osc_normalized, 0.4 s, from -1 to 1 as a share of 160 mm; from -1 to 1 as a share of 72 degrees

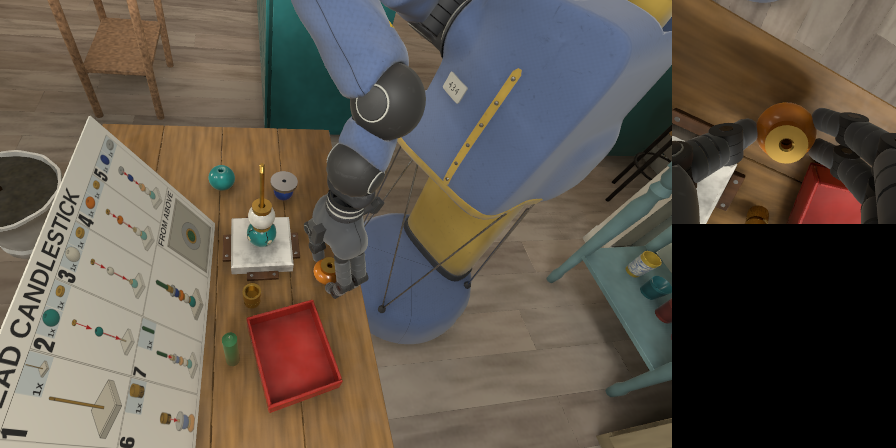R 590 138 47, -1 0 -100, 0 100 0, 45, tips 0 -34 176, 15 33 178, -15 34 178. Camera 862 399 663, -44 -44 -79, -82 54 16

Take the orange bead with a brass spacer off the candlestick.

[-0.006, 0.008, -0.112, 0.000, 0.000, 0.000, 0.60, 0.000, 0.000, 0.000, 0.000, 0.000, 0.000, 0.000, 0.000, 0.000]
